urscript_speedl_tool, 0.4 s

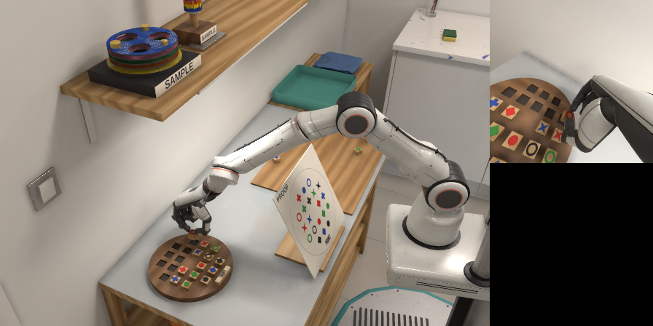R -194 1152 1156, 2 99 -14, -86 9 49, 8, tips 24 43 155, 25 84 157, 9 62 97, -14 58 87, -31 57 78. Base. Camera 1971, -1 60 80, 100 2 0

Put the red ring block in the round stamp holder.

speedl(in_tool([0.000, -0.001, 0.016, -0.02, 0.05, 0.00]), a=5)
rq_move(255)
set_thumb([0.000, 0.000, 0.000])
set_index([0.000, 0.000, 0.000])
set_middle([0.000, 0.000, 0.000])
set_ring([0.000, 0.000, 0.000])
set_little([0.000, 0.000, 0.000])
set_base([0.000, 0.000, 0.000])
